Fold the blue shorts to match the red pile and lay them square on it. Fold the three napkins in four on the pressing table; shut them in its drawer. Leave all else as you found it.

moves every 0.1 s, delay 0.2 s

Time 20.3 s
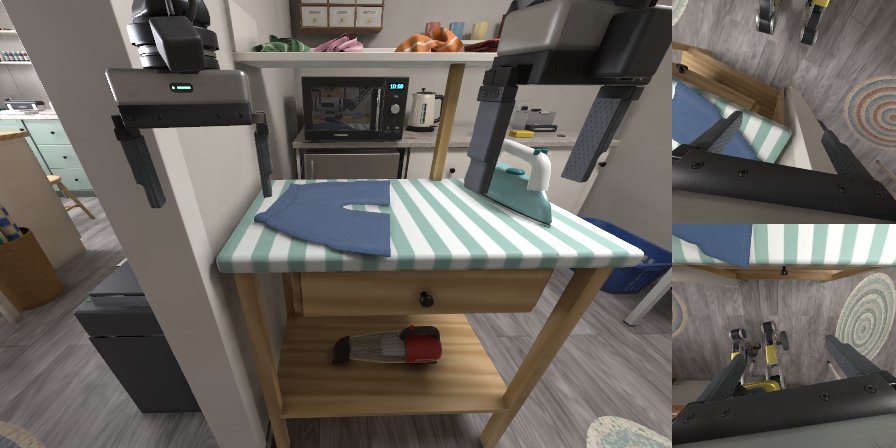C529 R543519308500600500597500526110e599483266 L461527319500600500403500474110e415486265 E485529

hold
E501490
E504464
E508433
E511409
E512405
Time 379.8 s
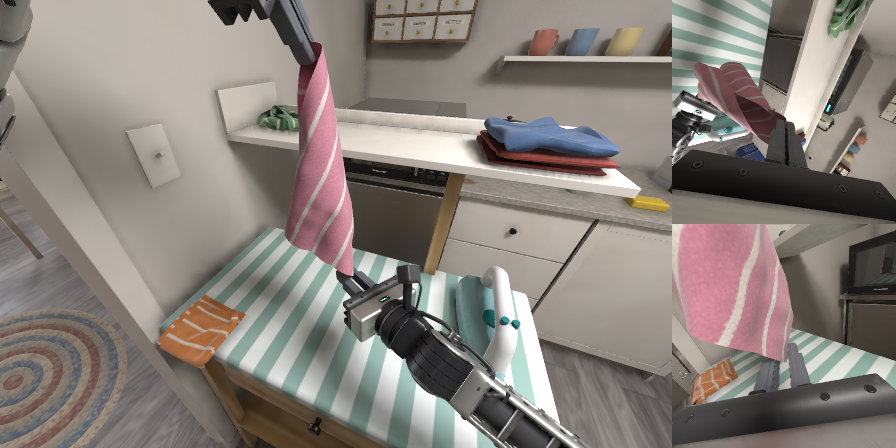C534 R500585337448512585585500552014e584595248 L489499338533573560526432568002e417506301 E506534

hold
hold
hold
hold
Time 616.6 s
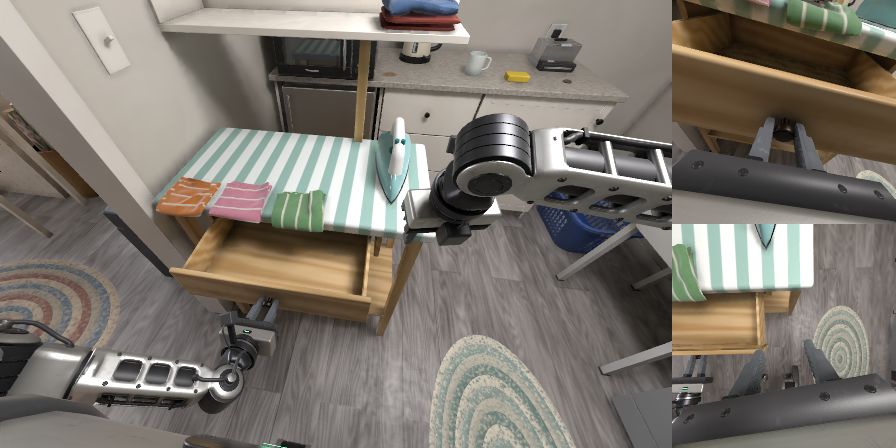C549 R536585319504595530600495503054e602535279 L455649318515541590599500484028e394578267 E509549

L499501493
L499501493
L499501493
L499501493
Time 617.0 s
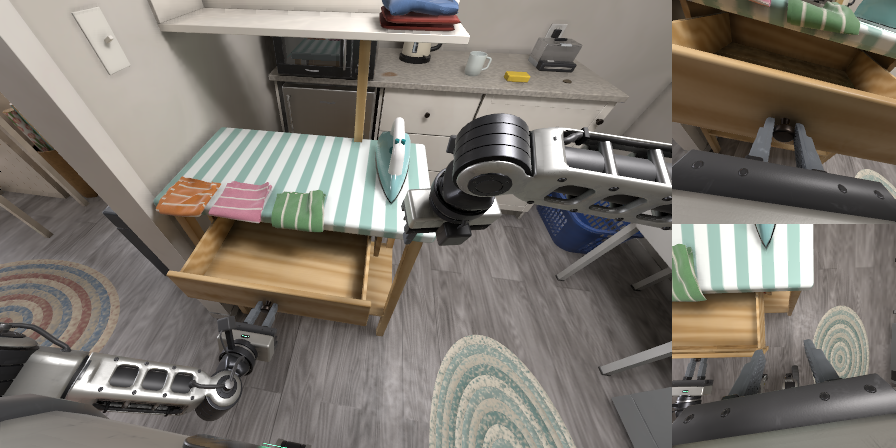C549 R536585319504595530600495503054e602535279 L454649316515541590599500484028e393578266 E509549

L499501493
L499501493
L499501494
L499501494
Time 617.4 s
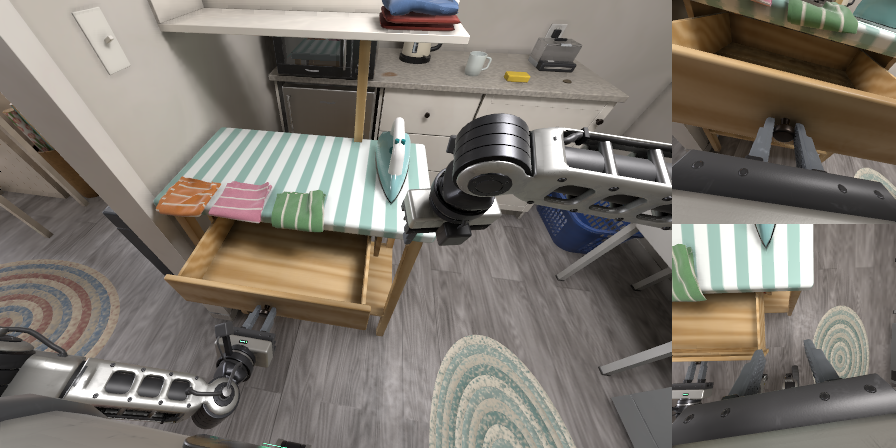C549 R536585319504595530600495503054e602535279 L454649313515541590599500484028e393578265 E509549

L499501493
L499501493
L499501493
L499501493
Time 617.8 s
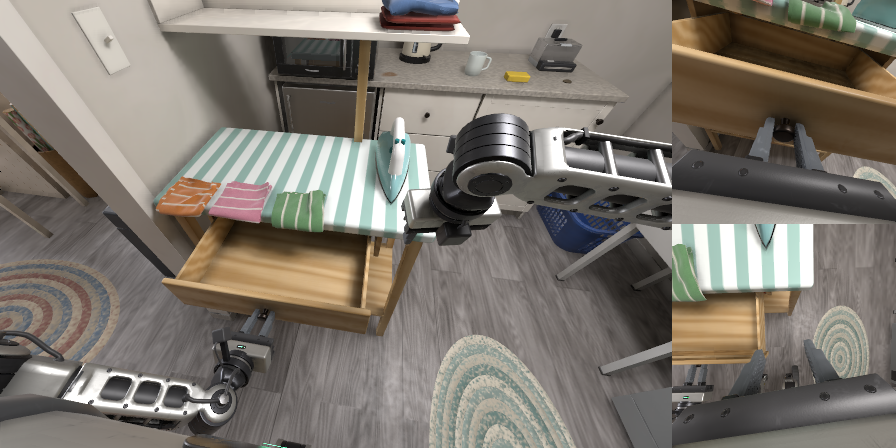C549 R536585319504595530600495503054e602535279 L454649311515541590599500484028e392578264 E509549

L499501493
L499501494
L499501494
L499501493
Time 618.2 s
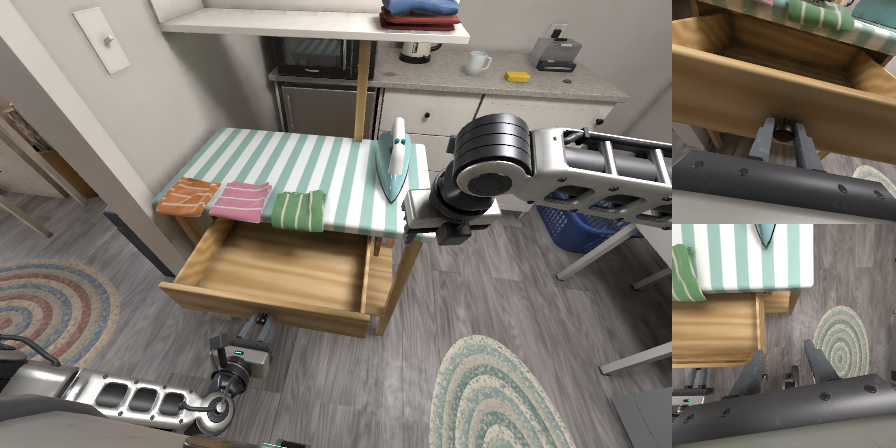C549 R536585319504595530600495503054e602535279 L453649308515541590599500484028e392578263 E509549

L499501493
L499501493
L499501494
L499501494
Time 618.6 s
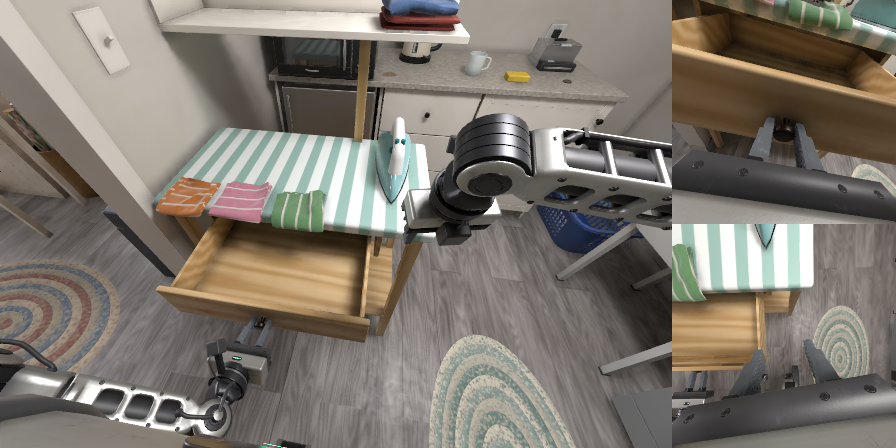C549 R536585319504595530600495503054e602535279 L453649306515541590599500484028e392578262 E509549

L499501493
L499501493
L499501493
L499501493
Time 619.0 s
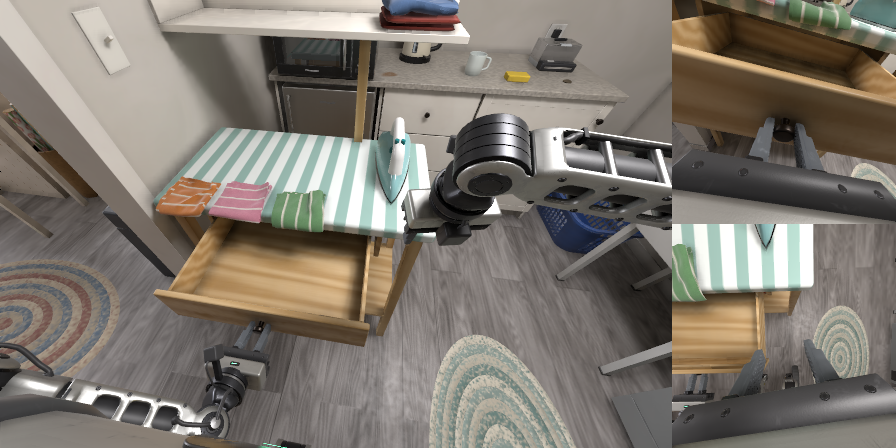C549 R536585319504595530600495503054e602535279 L452649304515541590599500484028e391578261 E509549

L499501493
L499501493
L499501494
L500501494
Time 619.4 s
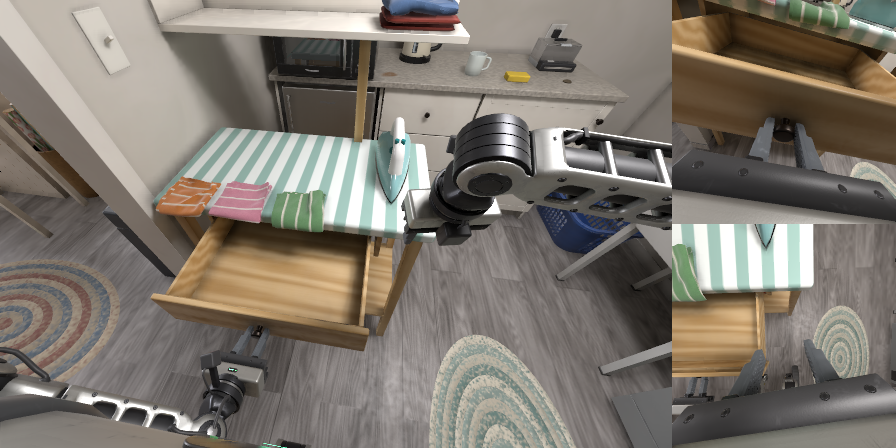C549 R536585319504595530600495503054e602535279 L452649301515541590599500484028e391578260 E509549

hold
hold
hold
L500500500500500500500
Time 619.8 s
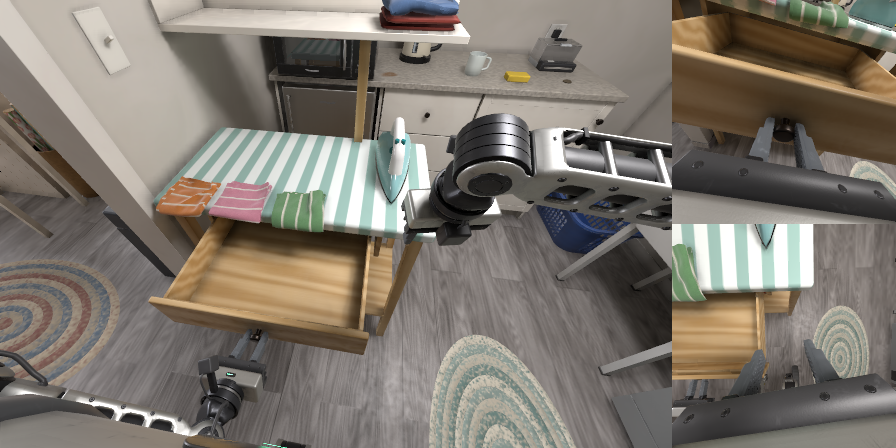C549 R536585319504595530600495503054e602535279 L452649299515541590599500484028e391578259 E509549

hold
hold
hold
L500500500500500500525
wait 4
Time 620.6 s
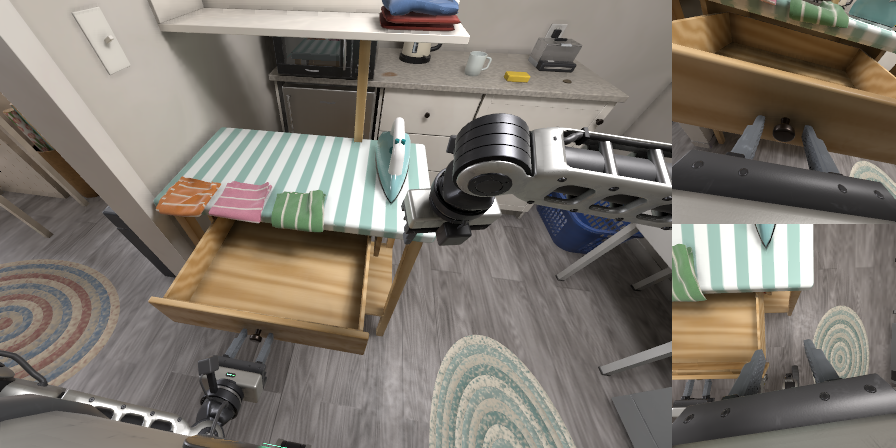C549 R536585319504595530600495503054e602535279 L452649299515541590599500484053e391578259 E509549

hold
L500494498
L500486495500500500503
L499477495501500500500
L499469497503500500500
L500463502505500500500
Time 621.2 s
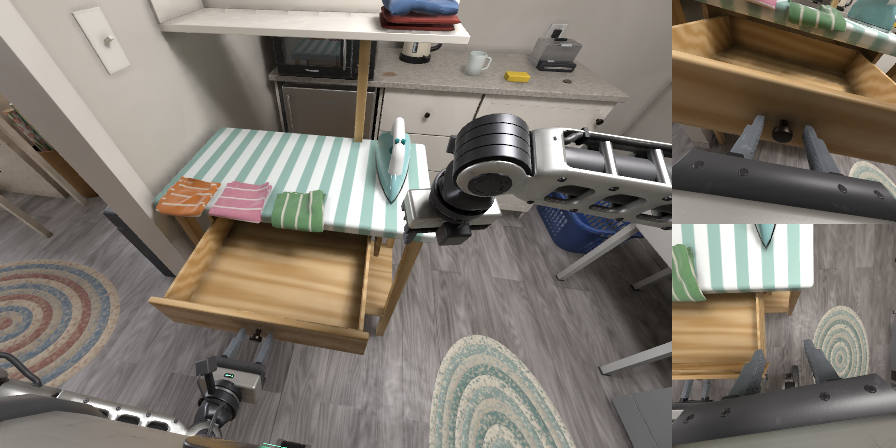C549 R536585319504595530600495503054e602535279 L452646298515541590599500484056e389577259 E509549

L501460506506500499500
L502466509504499495500
L503475511501497490503
L505481515499496487500
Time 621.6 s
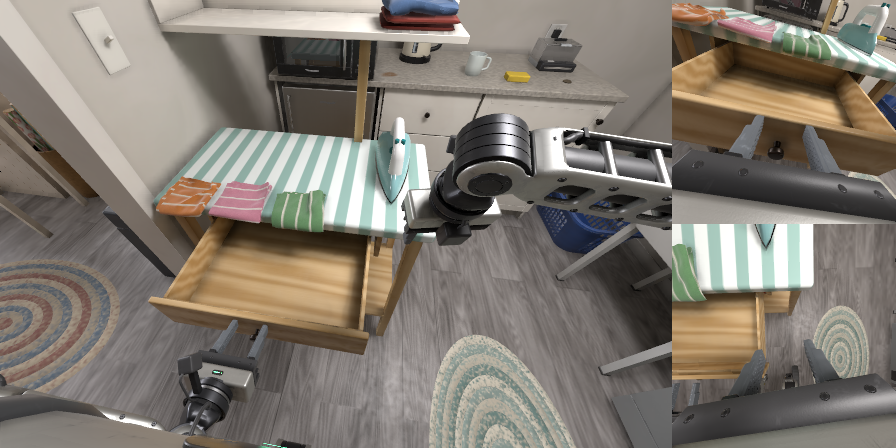C549 R536585319504595530600495503054e602535279 L452631299515535592599500484056e384571258 E509549

L505484519497496485500
L506487521496496484500
L507489522496495484500e500495510
L507493521496495484500e501497510
